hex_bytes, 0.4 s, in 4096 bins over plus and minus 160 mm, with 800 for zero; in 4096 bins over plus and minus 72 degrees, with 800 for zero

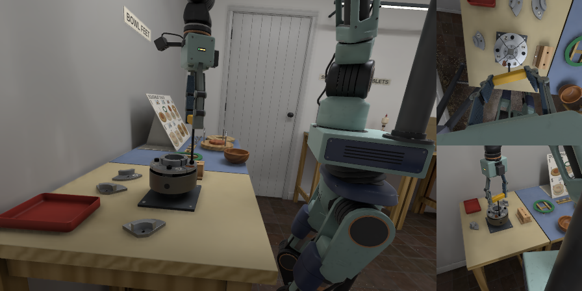R -58 50 499, 0 100 0, -34 0 94, 79. Base. Camera 268, 2 22 97, 100 -8 0

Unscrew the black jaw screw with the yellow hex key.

7FA8098098017F632C7F4800800800
